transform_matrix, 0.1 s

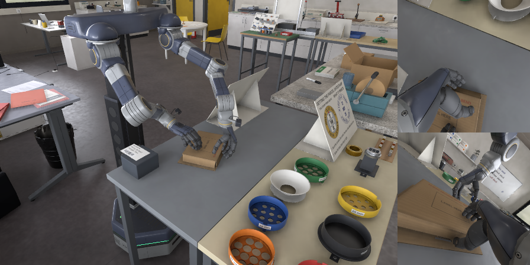R 399 -37 39, 45 0 -89, 89 0 45, 60, tips 16 11 125, 21 86 125, 4 87 126, -12 86 122, -28 88 110. L 551 -36 58, -25 -48 -84, -42 -72 55, 62, tips 15 -9 124, 21 -85 125, 4 -86 125, -13 -85 121, -26 -83 110. Base. Camera 1012 -898 730, -48 72 -50, 83 56 1
right matrix: -0.001 0.893 0.450 0.399 1.000 0.002 -0.001 -0.037 -0.002 0.450 -0.893 0.039; gripper: 0.060; thumb: 0.016 0.011 0.125; index: 0.021 0.086 0.125; middle: 0.004 0.087 0.126; ring: -0.012 0.086 0.122; little: -0.028 0.088 0.110
left matrix: 0.871 -0.422 -0.252 0.551 -0.491 -0.724 -0.485 -0.036 0.023 0.546 -0.838 0.058; gripper: 0.062; thumb: 0.015 -0.009 0.124; index: 0.021 -0.085 0.125; middle: 0.004 -0.086 0.125; ring: -0.013 -0.085 0.121; little: -0.026 -0.083 0.110
base: 0.000 0.000 0.000

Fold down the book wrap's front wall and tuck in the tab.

right matrix: -0.001 0.893 0.450 0.397 1.000 0.002 -0.002 -0.038 -0.002 0.450 -0.893 0.037; gripper: 0.045; thumb: 0.015 0.012 0.125; middle: 0.005 0.078 0.125
left matrix: 0.875 -0.416 -0.248 0.551 -0.483 -0.725 -0.491 -0.038 0.024 0.550 -0.835 0.057; index: 0.021 -0.084 0.125; ring: -0.013 -0.086 0.121; little: -0.027 -0.082 0.110
